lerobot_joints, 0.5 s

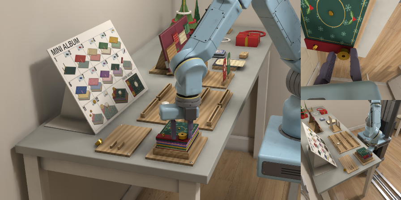R joints -41 28 14 108 -23 52 -71, 359 369 69, 0 0 -100, -90 -44 0, 33. Torso joints 419. Camera 28 1584 683, 32 -87 -38, -94 -33 -2
{"j1.pos": -40.6, "j2.pos": 27.9, "j3.pos": 13.6, "j4.pos": 108.1, "j5.pos": -22.5, "j6.pos": 52.2, "j7.pos": -70.9, "grip.pos": 47, "t1.pos": 418.6}

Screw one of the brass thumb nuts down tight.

{"j1.pos": -28.5, "j2.pos": 29.8, "j3.pos": 27.6, "j4.pos": 107.8, "j5.pos": -32.2, "j6.pos": 54.0, "j7.pos": -126.3, "grip.pos": 47, "t1.pos": 417.7}
